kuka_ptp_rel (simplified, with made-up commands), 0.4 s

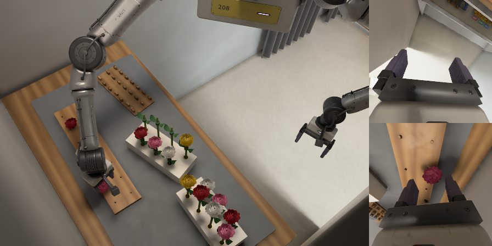R joints 60 37 -105 55 89 -50 -45, 553 -376 920, -1 0 -100, 91 -41 -1, 61. L joints 46 71 -116 121 5 -39 71, 253 338 957, 31 -14 -94, -42 -91 0, 94. Torso joints 608. Base. Camera 1001 1 2131, -53 -10 -84, -22 98 2

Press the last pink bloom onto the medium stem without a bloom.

R: PTP_REL {A1 -0.39, A2 -0.47, A3 0.45, A4 -1.61, A5 0.64, A6 -0.03, A7 -1.42}
